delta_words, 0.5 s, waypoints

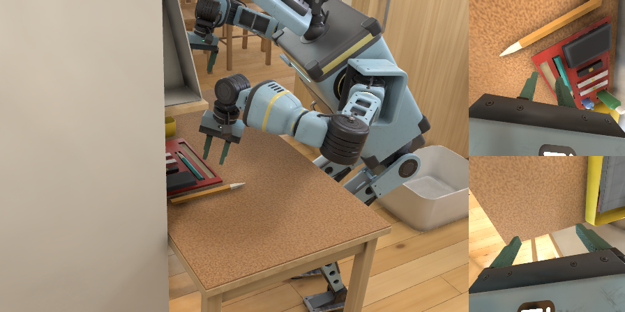R -110 667 1777, -21 98 -3, -85 -20 -48, 110. L -23 726 1254, -20 98 3, -96 -20 17, 36. Base. Camera 796, 2 50 87, 100 -4 0

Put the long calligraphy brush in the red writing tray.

R right 0 L right 16 down 7 near 43 tipnear 11 cw 31 tipright 2 open 3 B500500500
